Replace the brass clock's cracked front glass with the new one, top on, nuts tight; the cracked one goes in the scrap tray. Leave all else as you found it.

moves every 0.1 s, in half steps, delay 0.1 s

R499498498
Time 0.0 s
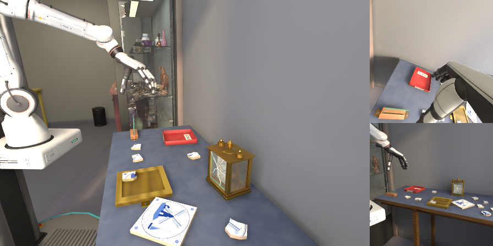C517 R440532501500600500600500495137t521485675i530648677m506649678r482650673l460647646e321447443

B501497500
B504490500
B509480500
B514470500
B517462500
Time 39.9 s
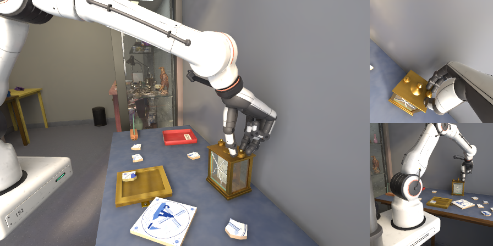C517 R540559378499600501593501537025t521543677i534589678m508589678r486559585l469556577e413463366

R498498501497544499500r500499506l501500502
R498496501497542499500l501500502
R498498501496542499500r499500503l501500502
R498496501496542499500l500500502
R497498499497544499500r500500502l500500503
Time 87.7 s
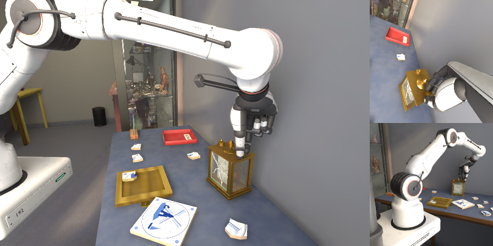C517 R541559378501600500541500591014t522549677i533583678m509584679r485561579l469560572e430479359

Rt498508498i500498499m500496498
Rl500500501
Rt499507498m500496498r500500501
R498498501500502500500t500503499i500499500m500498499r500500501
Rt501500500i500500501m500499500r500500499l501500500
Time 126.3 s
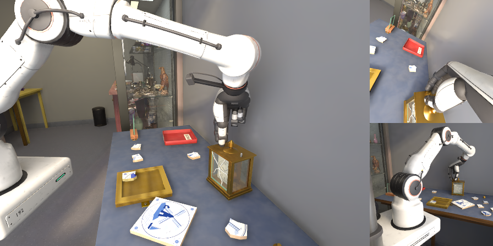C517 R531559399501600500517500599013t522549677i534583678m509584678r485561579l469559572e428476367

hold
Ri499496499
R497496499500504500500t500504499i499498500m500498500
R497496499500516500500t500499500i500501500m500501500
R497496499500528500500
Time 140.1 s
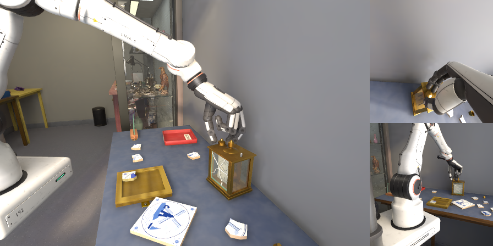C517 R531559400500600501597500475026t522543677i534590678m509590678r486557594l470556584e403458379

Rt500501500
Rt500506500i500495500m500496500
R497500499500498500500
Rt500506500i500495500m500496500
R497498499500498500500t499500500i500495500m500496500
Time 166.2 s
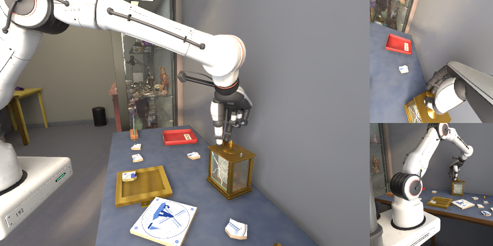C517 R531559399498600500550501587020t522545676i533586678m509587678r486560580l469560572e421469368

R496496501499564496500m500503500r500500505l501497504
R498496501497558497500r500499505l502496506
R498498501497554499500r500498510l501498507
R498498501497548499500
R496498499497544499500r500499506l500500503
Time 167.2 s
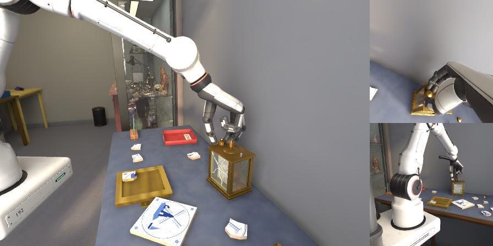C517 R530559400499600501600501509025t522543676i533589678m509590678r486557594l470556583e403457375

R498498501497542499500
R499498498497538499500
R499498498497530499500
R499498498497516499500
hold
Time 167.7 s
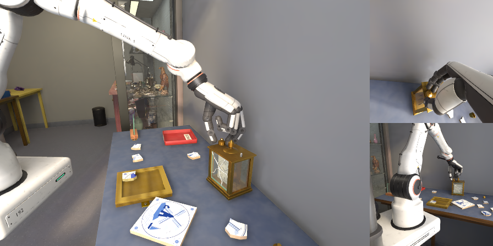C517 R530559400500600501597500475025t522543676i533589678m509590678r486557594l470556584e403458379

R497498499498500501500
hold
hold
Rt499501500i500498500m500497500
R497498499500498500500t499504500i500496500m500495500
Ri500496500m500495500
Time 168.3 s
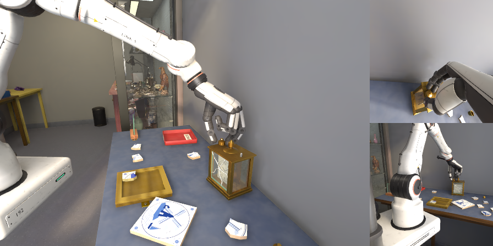C517 R530559400500600500597500475024t521544676i533588678m509589678r486557594l470556584e403458379

Rt500504500i500495500m500494500
Rt500504500i500495500m500500499
R497498499500496500500t500499500i501500500m500498499
R497500499500486500500t501503499i500499499m500497498r500500499
R497500497500474500500t501506498i499498499m499494499r500500496l500500496
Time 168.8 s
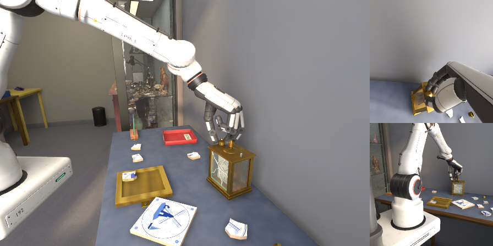C517 R530559400500600500598500479017t521547677i534584678m509586678r486557594l470556584e403458378

R497498497502466499500t501507498i499497499l501500496
R497498499503462501500t500507498i499497499m500495498r500500496l501501496
R497498499503460501500t499508498i499496499r500500496l501501496
R497498499502460499500r500500496
R497498499502462499500r500501496l500501497
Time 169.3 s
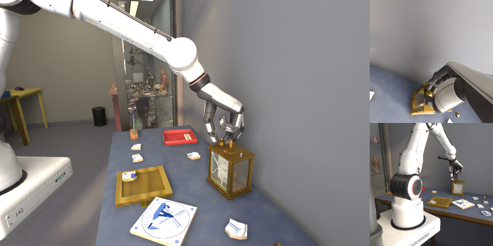C517 R530559400499600499600501509015t522549676i533584678m509584678r486557589l470557579e403457375

R499498498502460499500r500501496l500501497
R499498496503458501500r499501496l500501497
R497498499503456501500
R499498498502454499500r499501497l500501497
R499496498504448499500
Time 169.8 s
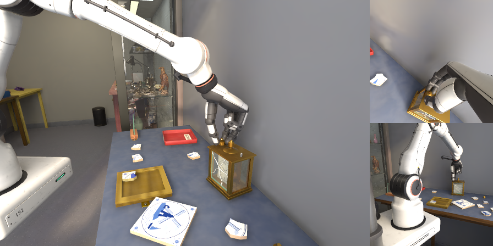C517 R530559400499600499589501546015t522549676i533584678m509584678r486558583l470558574e407459372

R499496498504442499500
R499498498503438501500i500497499r500502498
R499498498501434502500
R499498498503438501500
R499496498503446501500
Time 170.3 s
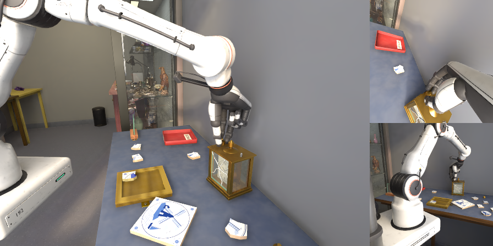C517 R531559400500600499546500589015t522548676i533583678m509584678r486560580l469559572e421469368

R499498498501456502500
R497498499501468502500
R497496499501482502500t498509497r500501499
hold
R497498499t498507498i500498499m499497499
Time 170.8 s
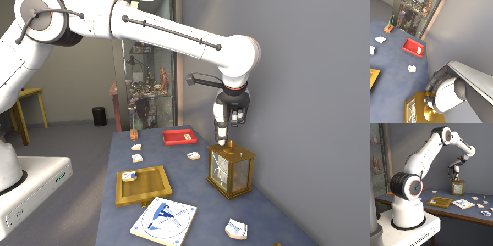C517 R531559400500600500517500599015t522548676i534583678m509584678r486561579l469559572e429477367

hold
Rt498505499i500499500m500498500
Rt499502500m500499500
R497496499t501500500i499500500m501500500
R497496499500508500500t500499500i500501500m500501500
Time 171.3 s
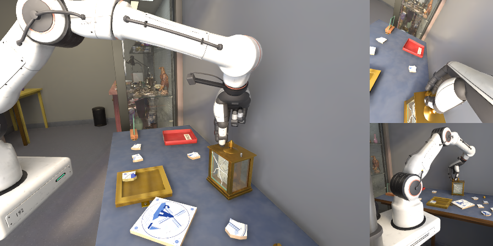C517 R531559400500600500517500599016t521547677i534584678m509585678r486561579l469559572e429477367

R497496499500520500500t500498499i500502499m500502499
R497496499500532500500i500503500m500502500
R497496499499542498500t500497500i500504500m500503500
R497498499499552498500t500498500m500503500r500499502l500499502
R496498499499556498500i500503500r500495505l501497507
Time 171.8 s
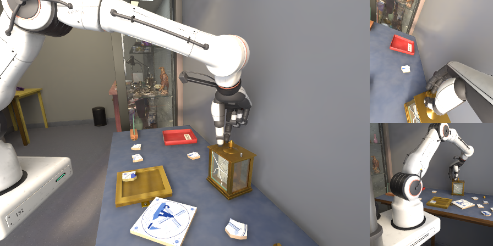C517 R531559400499600500548500588023t521544676i534588678m509588678r486561579l469559572e420468368

R496496499499558498500t500499500r500497509l500498505
R498496501499558498500m500501500r500499505l501497505
R498496501497556499500r500500504l501499506
R497498499497554499500r500500503
R496498501497550497500l500501504
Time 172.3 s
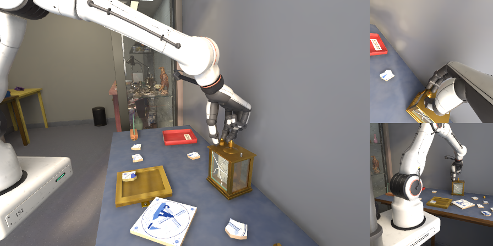C517 R530559400498600501584501555026t521543676i534590678m509590678r486557588l470555581e410461371

R496498501497544497500r500500503l500500502
R498496501497542499500r500500503
R497496499497540499500r500500503l501500501
R497498499497540499500r500500503
R498498501497540499500
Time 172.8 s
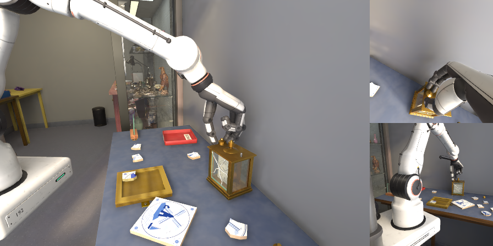C517 R530559400499600501599501516026t521543676i534590678m509590678r486557593l470555584e404457374

R500498500497540499500
R498498501497542499500
R498498501497538499500
R499498498497530499500
R499498498498518501500
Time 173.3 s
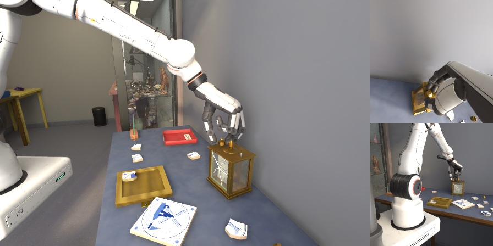C517 R530559400500600501598500479026t521543676i534590678m509590678r486557594l470555584e403457378

hold
R497498499498502501500
hold
hold
Rt500499500m500499500
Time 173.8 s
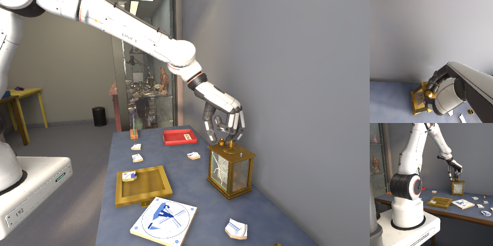C517 R530559400500600500596500473026t521543676i534590678m509590678r486557594l470555584e404458379

R499498498500498500500t500504500i500496500m500495500
hold
R497498499500498500500i500496500m500495500
Rt500503500i500496500m500495500
Rt500503500i500496500m500500499
R497500499500496500500t500500501i500495500m500500499
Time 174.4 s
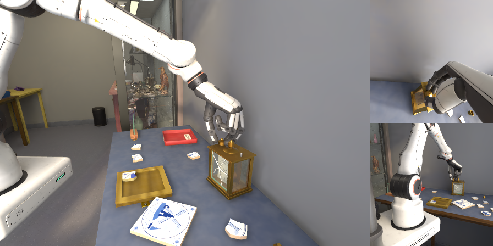C517 R530559400500600500597500475017t521547676i534585678m509585679r486557594l470555584e404458379

R497500499500486500500t500501500i500499500m500497499r500500499
R497498497502474499500t501505498i499499499m500494499r499501497l500501497
R497498497502466499500t501507498i499499499r500500496l501500496
R497498497502460499500t500507498i499497499m500495498r500500496l501501496
R497498499502458499500t499508498i499495499m500495498r500500496l501501496
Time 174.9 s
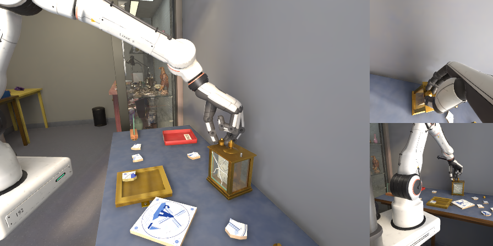C517 R530559400500600500600500496015t522548676i533584678m509584678r486557591l470556581e403457376

R497498499502460499500r500500496
R497498499502462499500r500500496l500501497
R497498497503460501500r500501496l500501497
R497498497503460501500
R497498499503458501500r499501496l500501497
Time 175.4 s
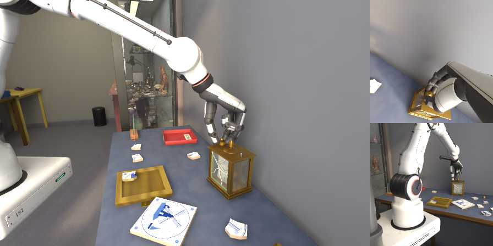C517 R530559400500600499595500530014t522548676i533584678m509584678r486557585l470558577e405458373

R497498499503454501500
R497498499502448499500i500497498r499501497l500501497
R499498498502442499500
R499498496503440501500r500502498
R499498496503436501500
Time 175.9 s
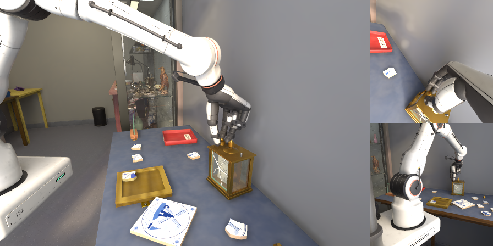C517 R531559400500600499571501570014t522548676i534583677m509584678r486559581l469559573e412462370

R499498498503438501500
R499498498503446501500r500502499
R497498499501458502500
R497498499501466502500
R497498499501480502500
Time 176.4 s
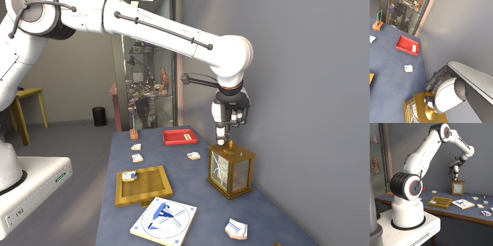C517 R531559400501600499523500597014t522548676i534583677m509584678r486561579l469559572e427475367

hold
Rt499508498i499498500
Rt498505498i500499500m499497499
hold
Rt500502499m500499499
R499496498500502500500t501500500i500500499m501500500
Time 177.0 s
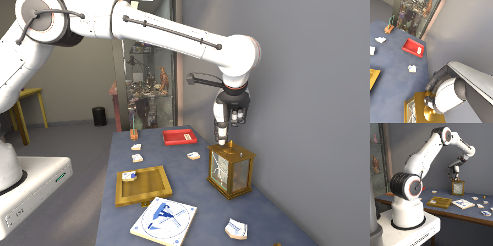C517 R531559400500600500518500598015t521547676i534583678m509584678r486561579l469559572e428476367

R499496498500510500500t501499500i500501500m501501500
R497496499500522500500t500499500i500502500m500502500
R496496499500538500500t500498500i500503500m500503500
R497496499500550500500t500497500i500504500m500504500
R497496499499558498500i500502500
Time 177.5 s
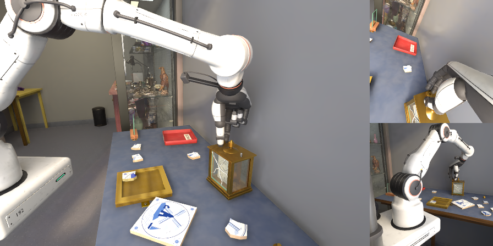C517 R531559400499600500543500590022t522545676i534587677m509588678r486561579l469559572e422470368

R496498499499564498500i500502500m500503499r500498506l501498505
R496498499499566498500r500498505l500498504
R496496501499562496500i500502501r500497509l501497508
R498496501497556497500t499500500r500499506
R496498501497548499500r500500505l500500505
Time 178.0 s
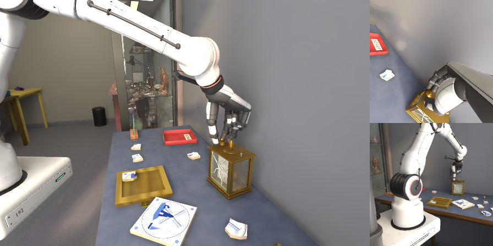C517 R530559400499600501586500551026t522543676i534590678m509590677r486558588l470556580e408460371

R497498499497544499500r500500503l500500502
R497498499497542499500r500500503l500500503
R496498501497540499500
R498496501497540499500r500499502l501500502
R498498501497540499500r500499502
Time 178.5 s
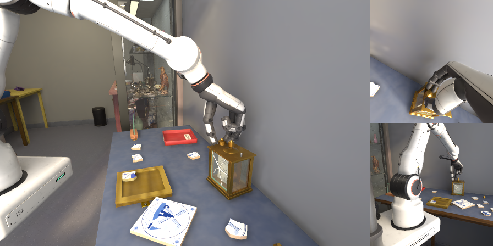C517 R530559400499600501599501513026t521543676i534590678m509590677r486558593l469556584e403457375

R498498501497540499500
R498498501497542499500
R499498498497540499500
R499498498497532499500
R500498500497520499500
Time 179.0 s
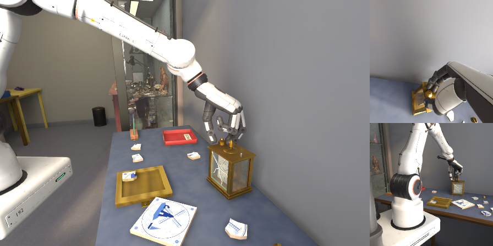C517 R530559400500600501598500480026t521543676i534590678m509591677r486557594l470556584e403457378

R499498498498510501500
R497498499498502501500
hold
R497498499i500499500
Rt500504501i500494500m500496501
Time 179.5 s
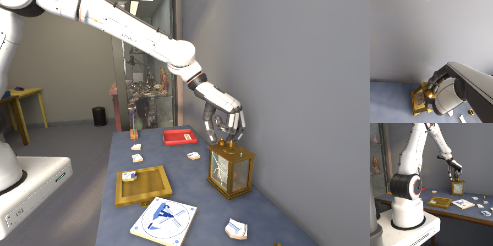C517 R531559400500600500596500474026t521543676i534590678m509591677r486557594l470556585e404458379

R497500499500498500500
R497498499t500505500i500494500m500495500
R497498499500498500500t500506500i500494500m500494500
Rt500506500i500494500m500494500
R497498497500498500500t500503499i499498499m499499499
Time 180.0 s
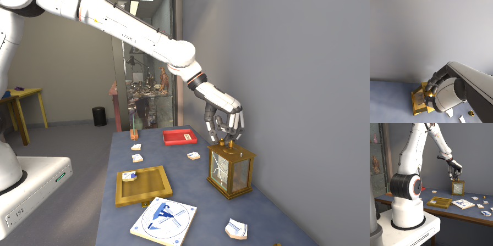C517 R531559400500600500597500475015t521547677i535583679m510585679r486557594l470556584e404458379

R497498497500490500500t501507497i498497498m499498498r500500498l500500498
R497500499501480502500t501511496i498496498m499496497r500500496l501500496
R497498497501470502500i499494498
R497496497502462499500r500500496l501501496
R497498497502458499500r500500496l501501496
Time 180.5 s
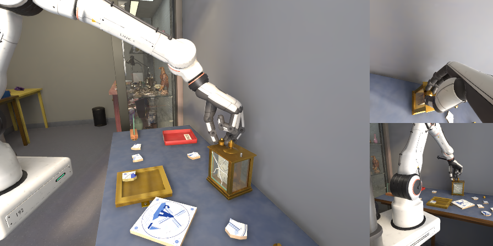C517 R530559400499600500600501493014t522549676i534583679m509585678r486557590l470556581e403457378

R499496496502458499500r499500496
R499496496502460499500r499501496l500501497
R499496496502460499500t500509497r500501496l500501497
R499496496502460499500
R499498496502458499500r500501496l500501497
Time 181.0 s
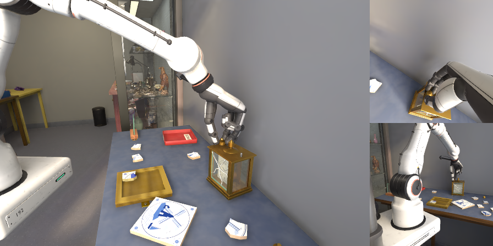C517 R530559400500600499594501535014t522549676i534583678m509585678r486558583l470558575e405458373

R499496498503456501500
R499496498503452501500
R501496497504446501500t499509498r499502498l500501499
R499496498504440499500
R499496496502436499500
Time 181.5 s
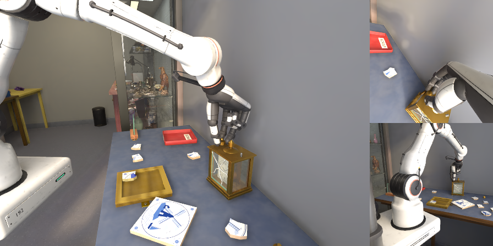C517 R530559400500600499571501570014t522548677i534582678m508584678r486559580l469559573e411462370

R501496496503436501500
R501496497503442501500
R499496498503452501500
R499496498501462502500
R499496498501474502500
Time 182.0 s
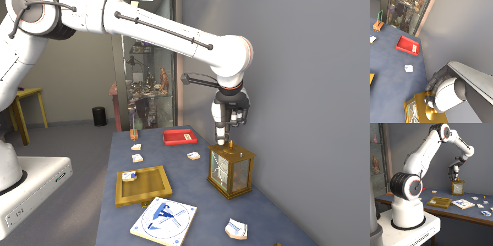C517 R531559400501600500523500597014t521548677i534582678m509584678r486560580l469560572e426474368

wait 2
Rt499508498m500497499r500502499
Rt499507498i499496499m500498499
R499496498r500501500
hold
R499496498
Rt499508498i499495498m500497499
Rt499509497i499494498m500496498
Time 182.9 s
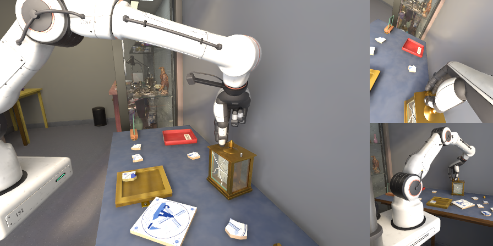C517 R531559400500600500518500598014t521548677i534583679m509585678r486561580l469560572e428477367

Rt500510497
Rt500506498i499497499m500498499
Rt500501500i499500500m500499500
R499494498500506500500t500499500i500501500m500501500
R497494499500518500500t500498500i500502500m500502500
R497494499500532500500t500498500i500502500m500503500
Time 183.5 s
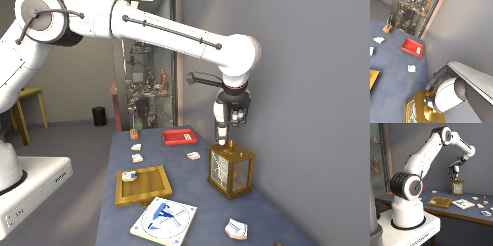C517 R531559399499600500522500598017t521547677i534584679m509586678r486561580l469560572e428476367

R497496499500544500500t500497500i500502500m500503500
R497498499499554498500t500496500i500507500m500504500r500498503l501498503
R496498499499562498500t500497500i500505500m500502500r500496505l500498504
R496496501499566498500r500497509l501497508
R496498501499560498500r500499506l500499505
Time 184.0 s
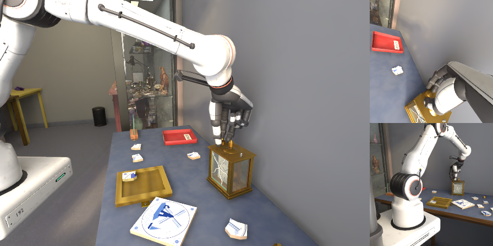C517 R531558399499600500565501576027t521543677i534591679m509590678r486558583l469558576e417466369

R496500499497556499500i499499500r500500504l500500504
R496498499497550499500r500500503l500500502
R496498501497546497500r500500503l501500502
R496498501497544497500r500500503l501500502
R496498501497542499500r500500503l501500502
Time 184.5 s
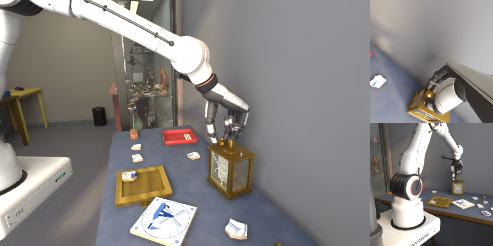C517 R531559399499600501595500532026t521543677i533590679m509590678r486557591l469557582e405458373

R498498501497540499500
R498500501497538499500l500499501
R498500501498540501500r500500501l500499501
R498498501498544501500
R497498499497544499500
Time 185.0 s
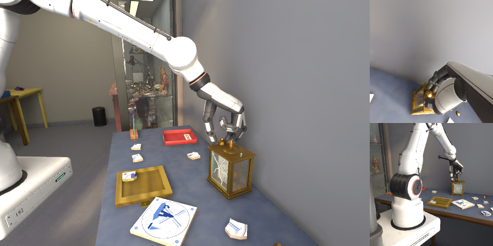C517 R531558400499600501600501497026t521543677i533590679m509590678r486557594l469556584e403457376

R497498499497536499500
R499498498496526499500
R499500498496512499500
R497500499498504501500
hold
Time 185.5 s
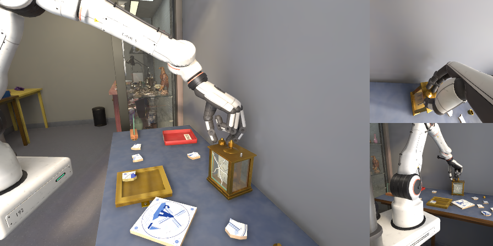C517 R531558400500600500596500473026t521543677i533590679m509590678r486557594l469556584e404458379

R497498499
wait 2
R496500499
hold
R497500499
hold
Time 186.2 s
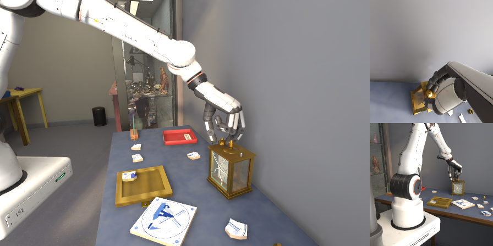C517 R530559400500600500596500473026t521543677i533590679m509590678r486557594l469556584e404458379

hold
R497498497500498500500t500502500i500497500m500499500
Rt500506500i500493500m500495500
R497496499500498500500
Rt500505500i500497499m500495500
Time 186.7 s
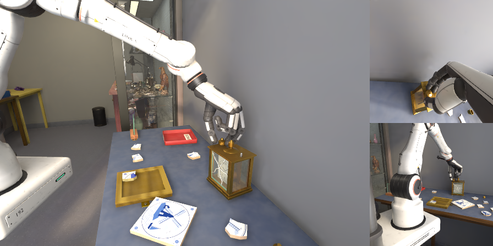C517 R530559400500600500597500474020t521546677i533586679m509588678r486557594l469556584e404458379

R497498499500498500500t500505500i500499499m500495500
R497498499500496500500t500500499m500494500
R497498499502486499500t501504499i500495499m500499499r500500499
R497500499502474499500t501508497i499492498m500498497r500500496l501501497
R497500497500466500500l501501496
